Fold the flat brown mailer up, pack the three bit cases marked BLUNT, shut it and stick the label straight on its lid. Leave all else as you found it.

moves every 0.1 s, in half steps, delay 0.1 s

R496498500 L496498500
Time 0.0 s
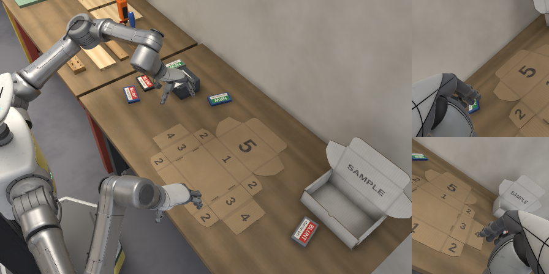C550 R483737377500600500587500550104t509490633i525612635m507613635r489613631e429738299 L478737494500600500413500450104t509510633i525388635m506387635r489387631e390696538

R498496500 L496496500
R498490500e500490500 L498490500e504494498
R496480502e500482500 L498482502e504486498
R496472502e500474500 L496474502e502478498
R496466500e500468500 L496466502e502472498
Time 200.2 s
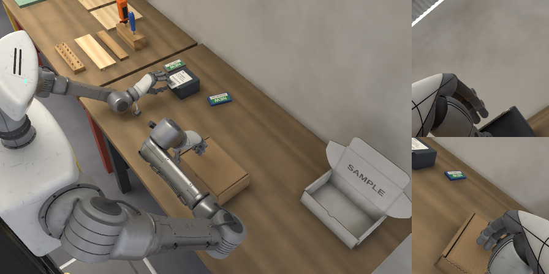C550 R488759444491600499575507565066t512510634i525592636m506592635r489592631e516728352 L462773552568550553461587469022t515468635i525430636m507430635r489430631e351721494

hold
hold
Lt501497500i500503500m500502500r500502500
Lt501494500i500506500m500505500r500505500
Lt501494500m500505500r500505500
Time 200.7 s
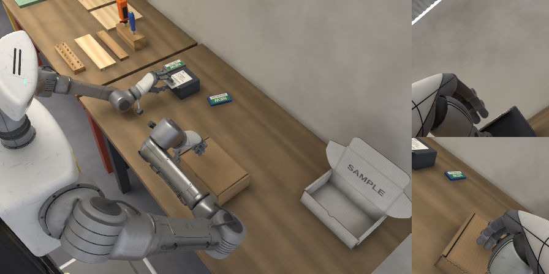C550 R488759444491600499575507565066t512510634i525592636m506592635r489592631e516728352 L463773553568550553461587469021t515468635i525431636m507431635r489430631e353721494

Lt501494500i500506500m500505500r500505500
Lt501495500i500506500m500505500r500505500
Lt501495500i500506500m500505500r500505500
Lt501495500i500507500m500505500r500506500
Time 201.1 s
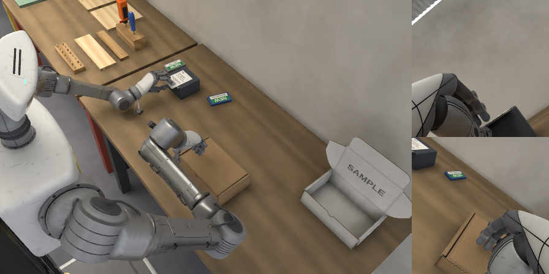C550 R488759444491600499575507565066t512510634i525592636m506592635r489592631e516728352 L463773553568550553461587469007t517460635i525438636m507437635r489436632e353721494

Lt501495500i500503500m500505500r500506500
Lt500497499i499503499m500501500r500506500
Lt501489496i498507497m500502498r500506500
Lt502481492i498511495m499504497r500504499
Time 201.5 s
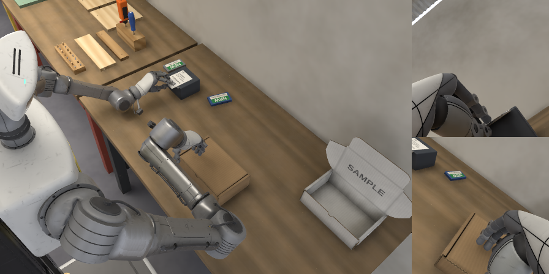C550 R487759444491600499575507565066t512510634i525592636m506592635r489592631e516728352 L463773553568550554461587469001t517459636i525441637m507441636r489443632e353721494

Lt503477490i498514494m499506497r500504498
Lt502478491r500505498
Lt502480492r500505498
L500502496t502480492
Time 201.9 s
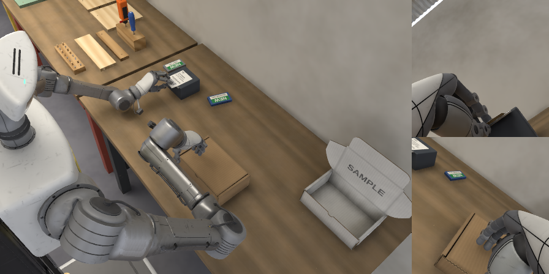C550 R488759444491600499575507565066t512510634i525592636m506592635r489592631e516728352 L463772553568549554461587469000t518456634i526443636m506442635r489444632e353721494

Lt502480492r500506497
Lt502480492
L500500496t502480492r500505498
L500492496t502480492
L500482496t501480492
